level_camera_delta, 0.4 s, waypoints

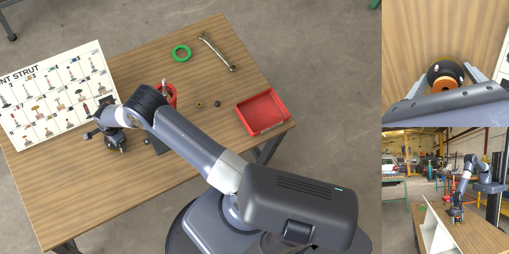R -226 1567 611, 0 100 0, -69 0 72, 90. Base. Camera 1584, 3 92 39, 100 -4 0

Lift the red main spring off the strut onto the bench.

R500493500500500501500
